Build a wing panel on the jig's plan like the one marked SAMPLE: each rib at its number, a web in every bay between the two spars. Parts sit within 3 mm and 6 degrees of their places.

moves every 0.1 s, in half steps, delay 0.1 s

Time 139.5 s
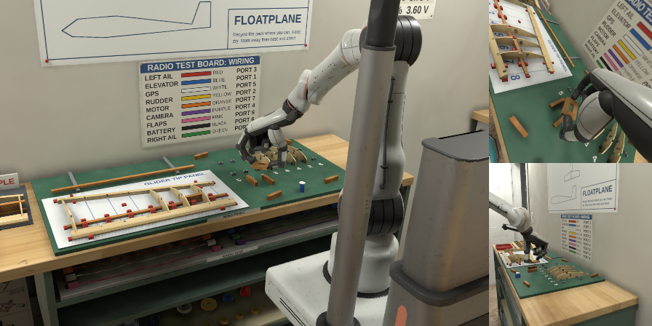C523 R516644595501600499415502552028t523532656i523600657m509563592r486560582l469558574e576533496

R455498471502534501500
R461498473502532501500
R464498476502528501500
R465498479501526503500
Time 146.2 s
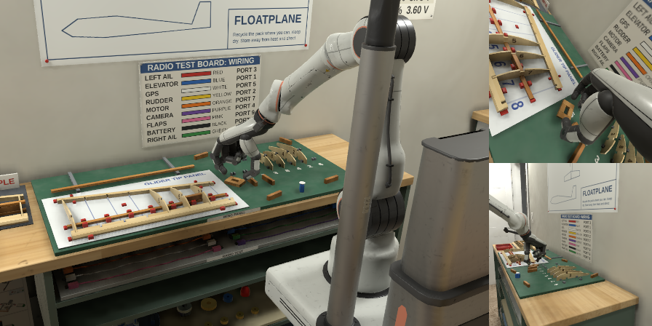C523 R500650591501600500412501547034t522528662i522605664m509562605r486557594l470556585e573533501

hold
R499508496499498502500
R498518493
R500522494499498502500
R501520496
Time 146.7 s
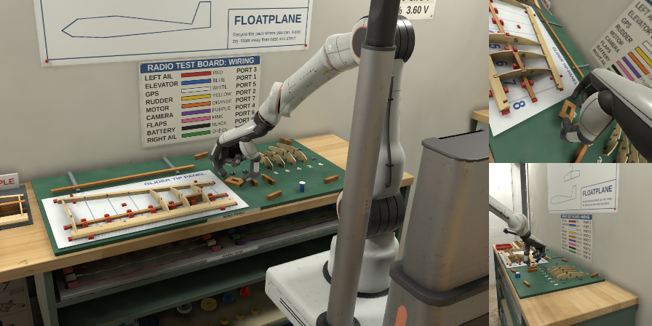C523 R500652590501600499411501546034t522528662i522605664m509562605r486557594l470556585e572534503

R503512499
hold
hold
R503504499t502505492i502495493
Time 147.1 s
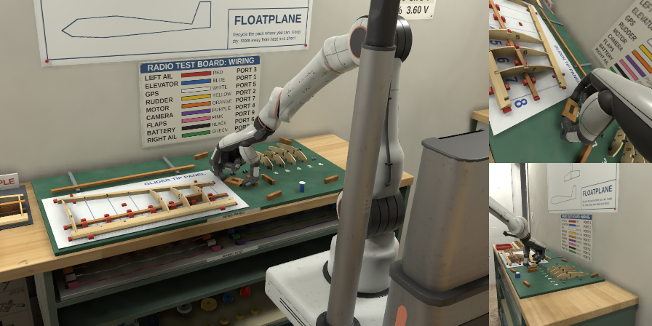C523 R500654590500600499411500546034t522528662i522605663m509562605r486557594l470556585e572534504

R503506499
R500506500t501505494
R500504500t499499503i500501501
Rt499501504i500499501m500500497r500500497l501500498
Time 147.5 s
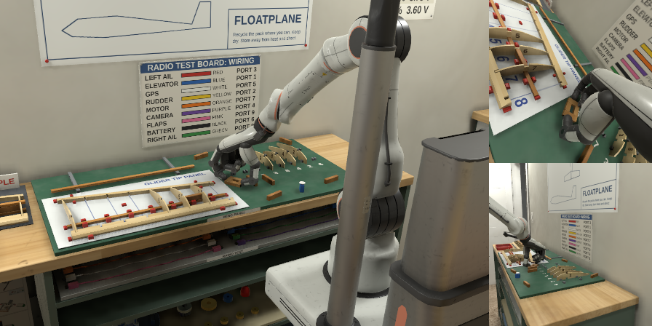C523 R500656590500600499411500546030t523531657i523602658m509562605r486557594l470556585e571534504

Ri500498501m500499495r500500496l501501496
Rt500504499i500496498r500500496
Rm500500495r500500496l501501496
Rm500500495r500500496l500501497
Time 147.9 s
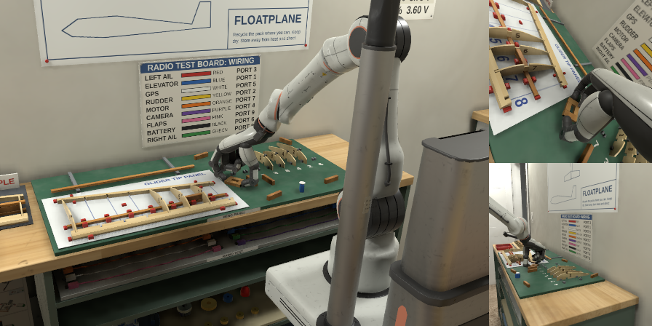C523 R500656590500600499411501546029t523531658i523601657m509561600r486557589l470557580e571534504

Rr500501496l500501497
R500494500t501504499m500500496r500501496l500501497
R500488500m500501496r500501496l500501497
R499474497
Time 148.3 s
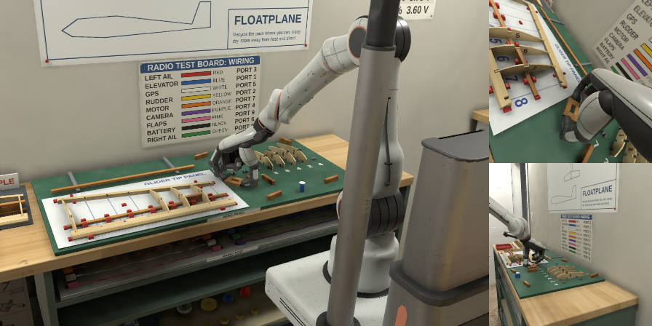C523 R500655590500600499411501546029t523531658i523601657m509562594r486558584l470558576e571534504

R496462494499502502500m500501497r499502498l500501498
R479456486500512500500
R466460477500522500500
R463470474500526500500
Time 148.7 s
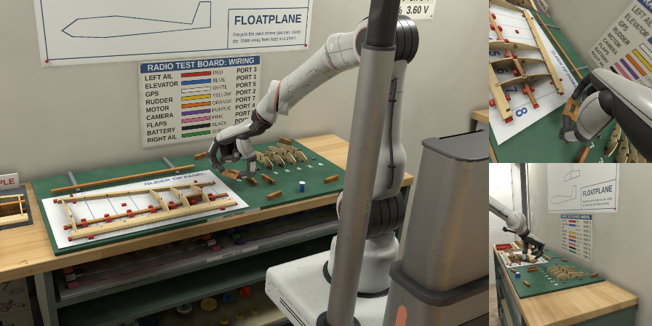C523 R495647587500600499416500554029t523531657i523601657m509563591r486560582l469559574e574533498

R468482476500526500500
R471490479500526500500
R474494482500524500500
R476494483500522500500
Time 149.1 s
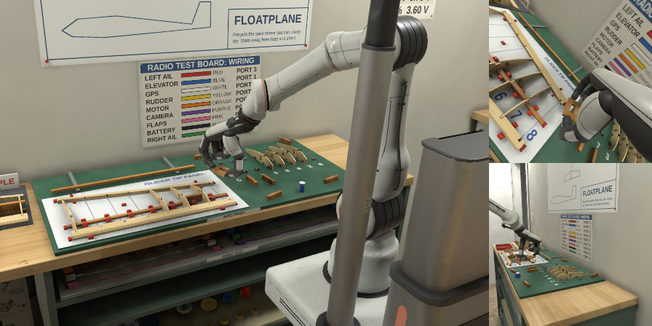C523 R489644583500600499428501569029t523531657i523601657m509563591r486560582l469559574e576533494

R476494483500522500500
R476496483500524500500
R476498483500526500500
R475498480500528500500
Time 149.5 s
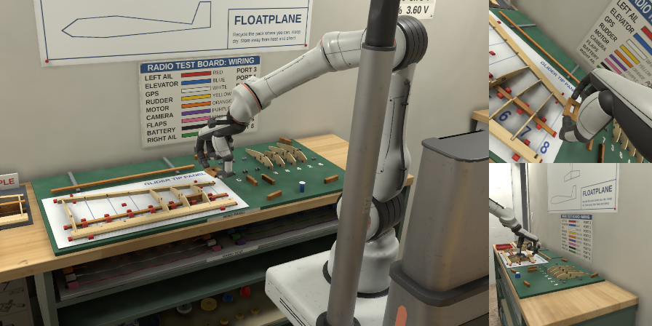C523 R484644580500600499442501581029t523531657i523601657m509563591r486560582l469559574e576533494

R471498479500530500500
R470500478500532500500
R468500478500534500500
R468500478500534500500
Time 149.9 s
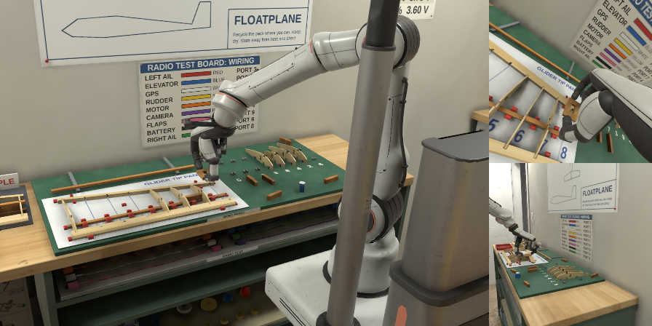C523 R476643574499600499467500594029t523531657i523601657m509563591r486560582l469559574e572533497

R468500478501534498500
R468500476501534498500
R466500475500534500500
R468500478498534499500
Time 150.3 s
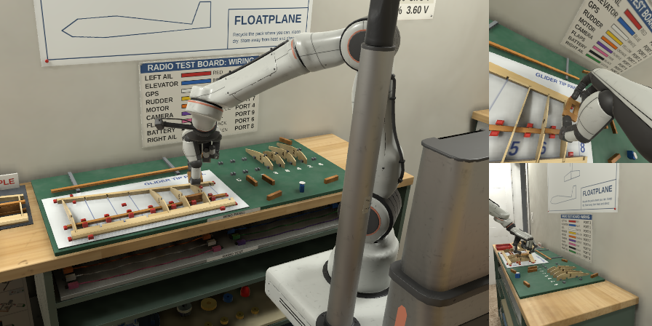C523 R468643569499600500493500600029t523531657i523601657m509563591r486560582l469559574e563534499

R468500478499534497500
R468500478499532497500
R468500478498534499500
R468500478498534499500
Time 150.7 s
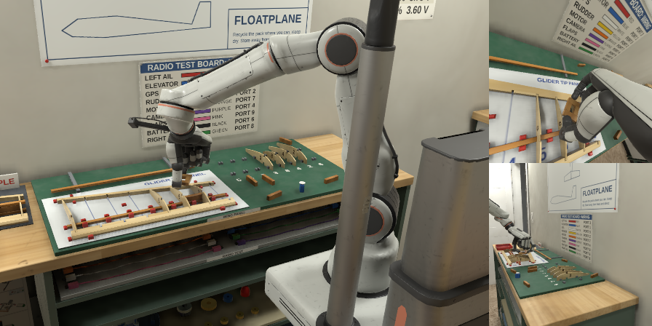C523 R462643565499600500516500599029t523531657i523601657m509563591r486560582l469559574e552537502

R468500478498532499500
R470500478500534500500
R470500478500534500500
R468500478498534499500
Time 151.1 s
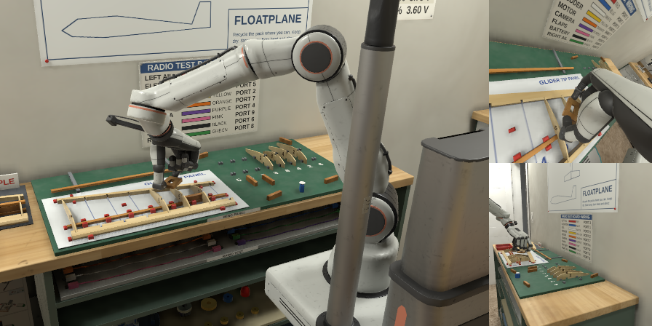C523 R453643559499600501545500590029t523531657i523601657m509563591r486560582l469559574e539542503

R468500478498532499500
R468500478498534499500
R468500478498534499500
R468500478498532499500
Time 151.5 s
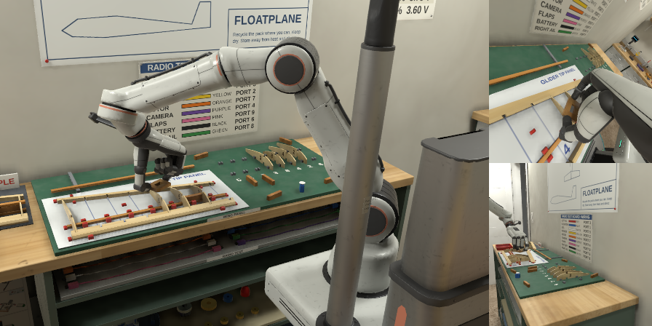C523 R446643554499600500567500575029t523531657i523601657m509563591r486560582l469559574e527549505

R468500478498534499500
R468502478500534500500
R464506476500532500500
R455512471498528499500
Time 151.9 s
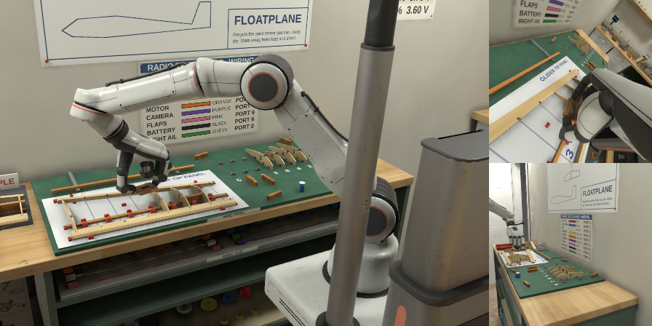C523 R437644549500600501583500555029t523531657i523601657m509563591r486560582l469559574e514560506

R452518468497524501500
R463524474499514502500
R479524486
R493514495
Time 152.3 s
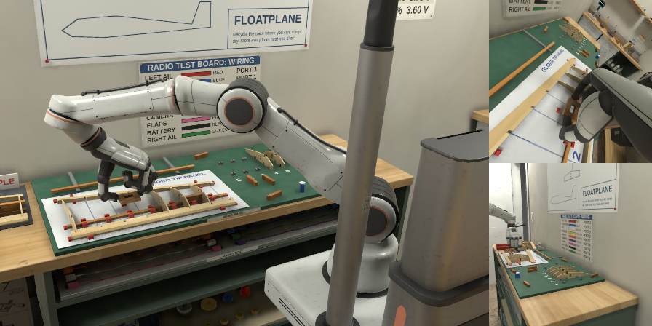C523 R430650544500600501588500547029t523531657i523601657m509563591r486560582l469559574e505571506

hold
hold
hold
hold
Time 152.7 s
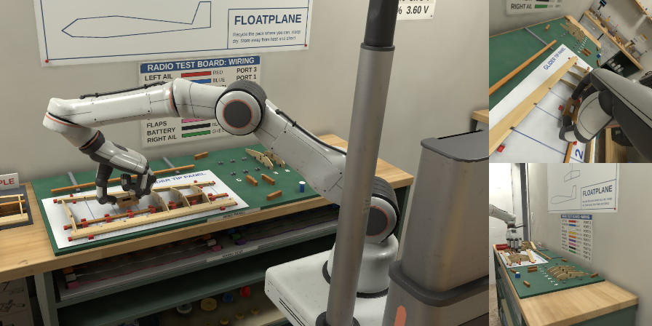C523 R430650544499600500588501548029t523531657i523601657m509563591r486560582l469559574e505571506

hold
hold
R504498499
hold
R503496499500502500500
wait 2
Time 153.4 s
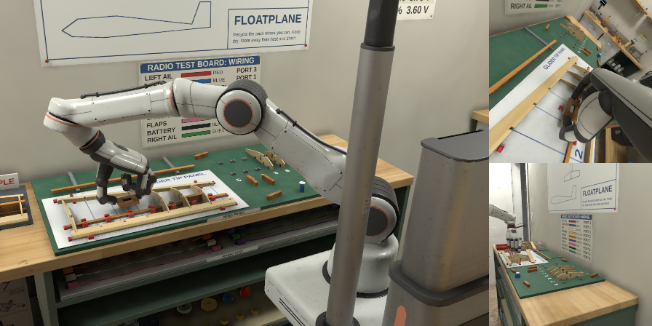C523 R430649544499600500588501547029t523531657i523601657m509563591r486560582l469559574e505571506

R502502501
R501504503501500503500
R499506502502500505500
R499506502502500507500
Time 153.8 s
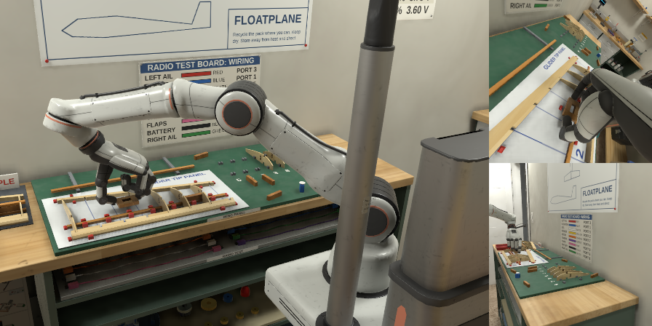C523 R430651544498600501588501547029t523531657i523601657m509563591r486560582l469559574e505571506

R500506500
R503506499
R503504497
R503502497
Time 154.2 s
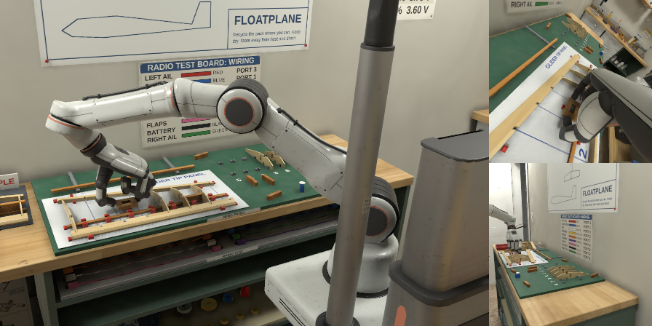C523 R429652544496600501588503547029t523531657i523601657m509563591r486560582l469559574e506570506

R503502497
R503504499
R503504499
R504504501
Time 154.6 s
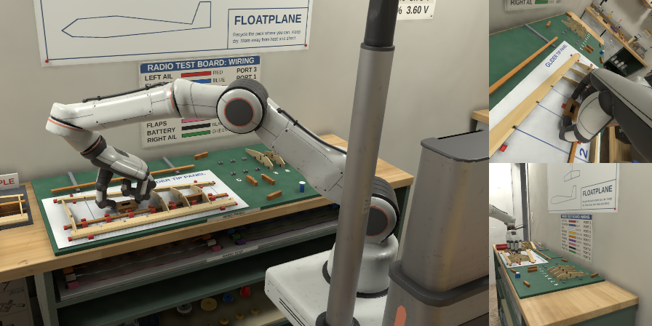C523 R429654544496600501588503547029t523531657i523601657m509563591r486560582l469559574e505570506

hold
R502500501
R503498499
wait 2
R502498501
hold
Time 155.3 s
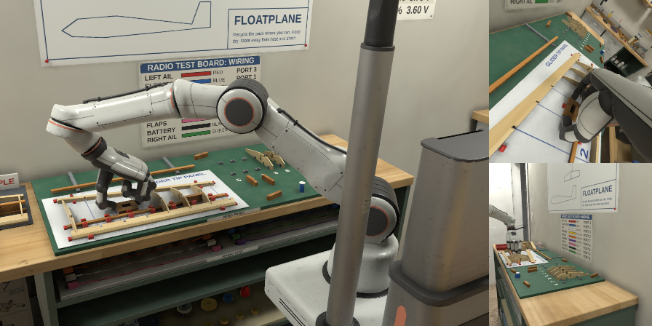C523 R429654544496600501588503547029t523531657i523601657m509563591r486560582l469559574e506570506

hold
R502496501t500502499i500499500
R502492501t500501500i500499500
R503490499t500499501i500501502
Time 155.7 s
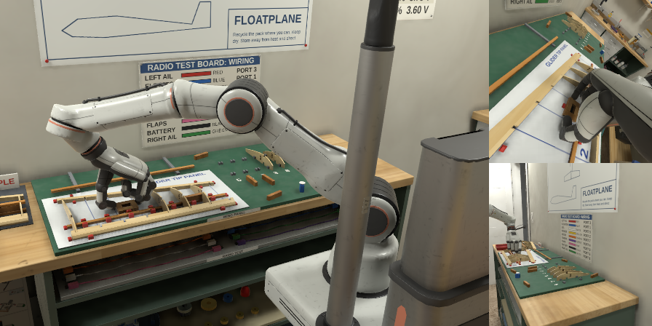C523 R429653544496600501588503547030t523531657i523602657m509563591r486560582l469559574e506570506

R503490499t498499502i499501503
R503488499t499498506i499502505
R503484499t499498505i499503505m500499505r500499503l501498503
R503470499t500498503m500500508r500498506l501497504
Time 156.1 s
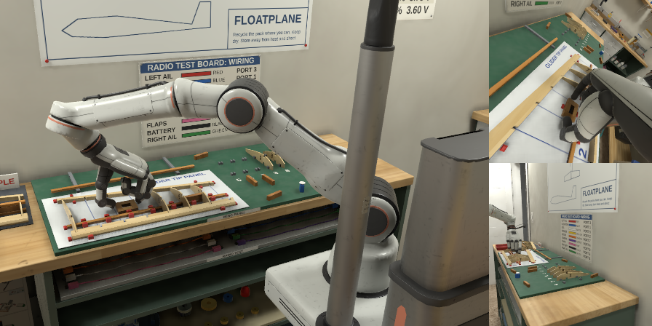C523 R429651544496600501588503547033t521529661i522604662m509563591r486560582l469559574e506570506

R502456501m500500509r500499506l500499503
R502440501m500500508r500500505l501497504
R503432499m500500506r500501504l501498504
R503440499r500500503l501498504
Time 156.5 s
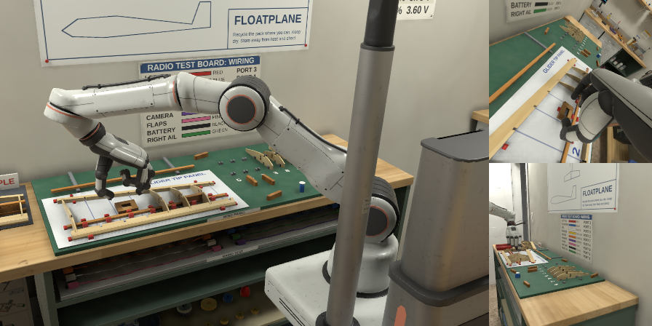C523 R429641544495600501588504547035t522528663i522605664m509562602r486558589l470555580e507568506

R503460499m500500502r500500503
R502482501l500501502
Rr500499502
R504500499l500501502
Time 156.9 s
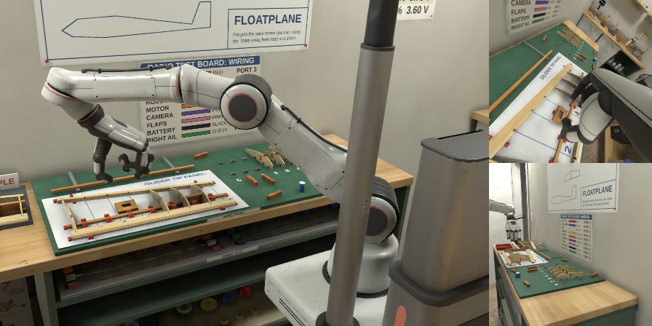C523 R429634544495600501588504547035t522527663i522605664m509562605r486558593l470555583e507568506

hold
Ri500501501
Rt501496504i500505505m500500506
Rt503483511i503519513m498504529
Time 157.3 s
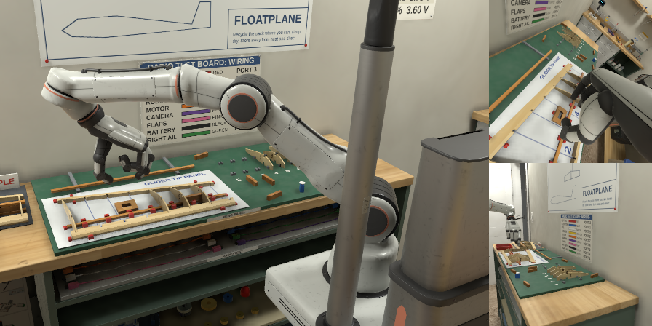C523 R429634544496600501588503547036t522527664i522607666m509562607r486557594l469556585e507568506

Rt502474514i506533513m498534560
Rt497468509i510531508m500567562
Rt497476502i507517501m502579540
Rt501485498i506509498m502554512
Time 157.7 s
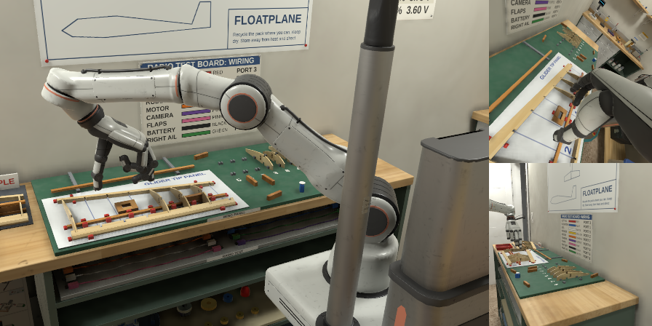C523 R429634544496600501588503547128t521489677i531644678m508634679r486557594l469556585e507568506

Rt501493498m501526501
Ri502504499m500508499
hold
hold
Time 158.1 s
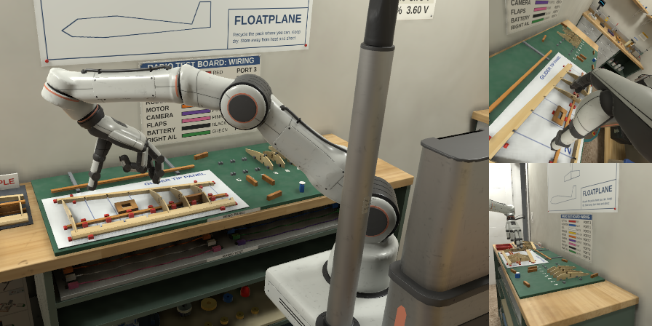C523 R429634544496600501588503547136t522485675i534649677m509649678r486557594l469556585e507568506

hold
R488500492495500502500
R474500484489500507500
R464502481483502511500
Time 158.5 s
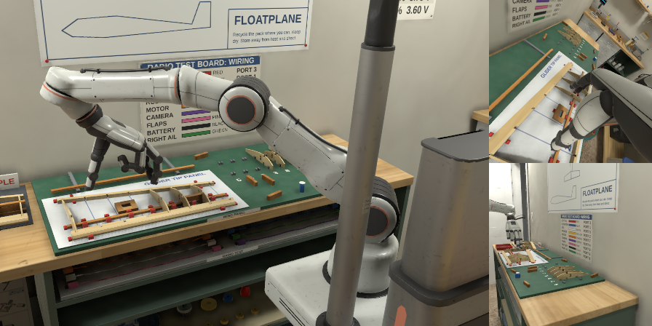C523 R426634542494600497588507547136t522484675i534649677m509649678r486557594l469556585e505571506

R461504479478502515500
R459508479475500516500
R459510477475500516500
R469516480483500511500
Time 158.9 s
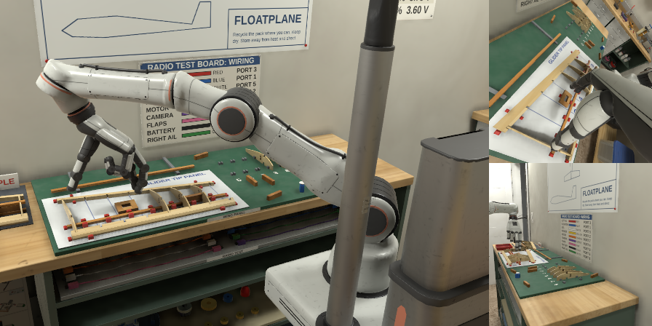C523 R416637536483596479587525543136t522484675i534649677m509649678r486557594l469556585e501578510

R477516487494500506500
R488510493
hold
R503496499
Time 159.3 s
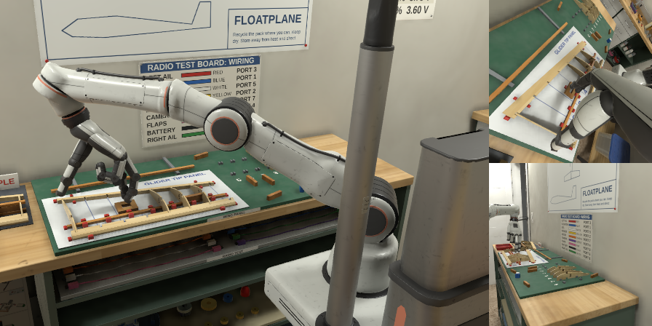C523 R413639535481596478586527543136t522484675i534649677m509649678r486557594l469556585e499582510

hold
hold
R503502497
R503506497
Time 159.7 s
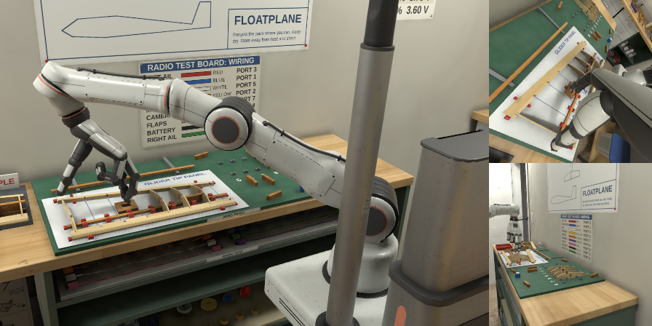C523 R413639534481596478586527543136t522484675i534649677m509649678r486557594l469556585e499581510

R503506497
R503504499
R503502499
R504502499
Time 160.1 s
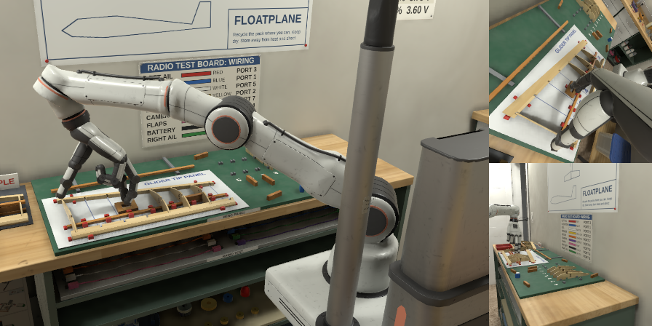C523 R413641534481596478586527543136t522484675i534649677m509649678r486557594l469556585e499581510

R504502499
hold
R503502499
hold
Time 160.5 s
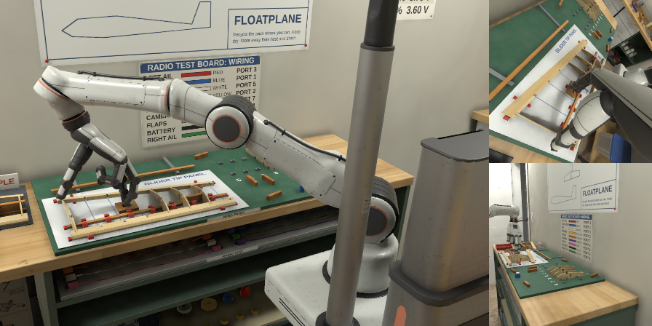C523 R413641534481596478586527543136t522484675i534649677m509649678r486557594l469556585e500581510

R503502499
hold
hold
hold
R504494499
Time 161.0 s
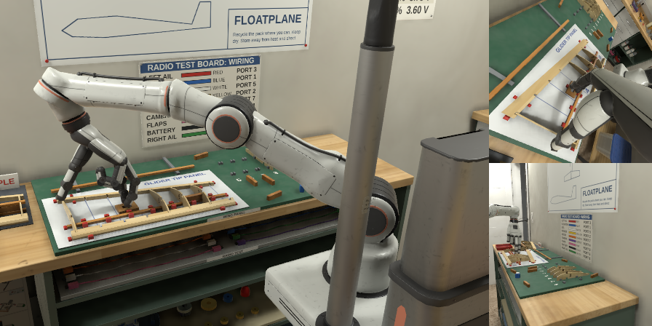C523 R413642534481596478586527543136t522484675i534649677m509649678r486557594l469556585e500581510

R506490500
R518492504503500503500
R529498508509498505500
R537498509512498507500
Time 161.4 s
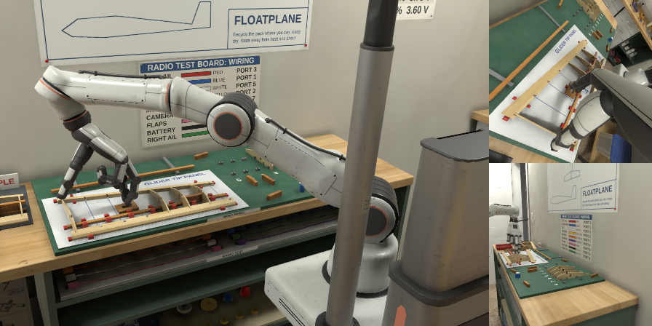C523 R415641535480596479586527543136t522484675i534649677m509649678r486557594l469556585e504573509

R538498507512498507500
R532506505512500507500
R520514503511500506500
R509510499
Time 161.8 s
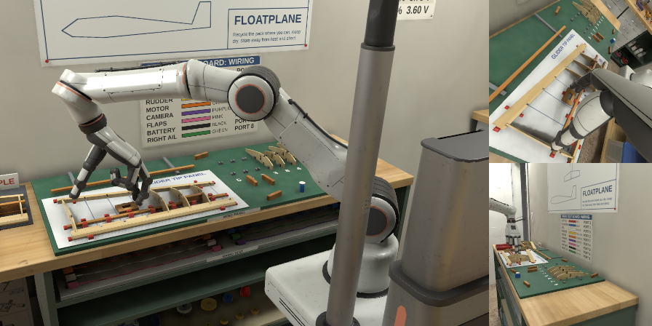C523 R421643538474596488584528547136t522484675i534649677m509649678r486557594l469556585e513561506

R499502496
hold
hold
hold
